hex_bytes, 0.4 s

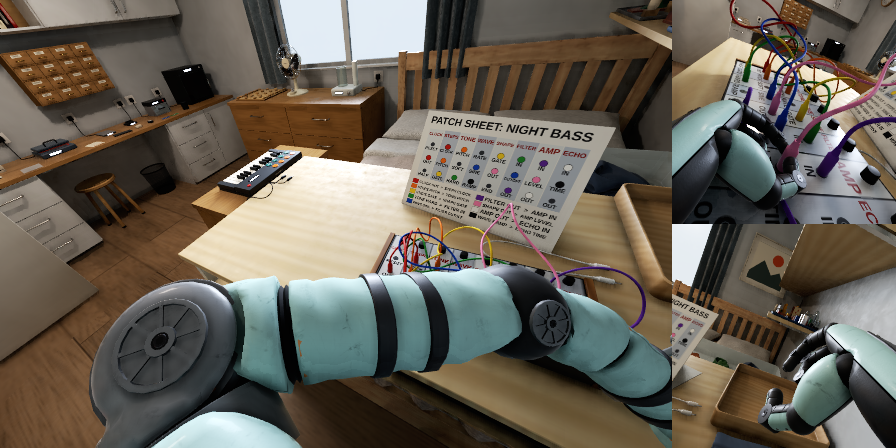R 505 234 29, 0 73 68, 60 -55 58, 13, tips 14 22 91, 14 57 91, 5 37 62. L 324 475 250, 26 40 88, 96 0 -28, 1, tips 16 -29 90, 16 -46 93, 6 -38 53. Base. Head 50 34. Camera 1331, -9 64 76, 99 14 0

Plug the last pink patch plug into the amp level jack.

7F880780A800800800D7080080080080080080080080080085E8027C0800800800F397DB94489D7C368A8AE800814844800800800800800
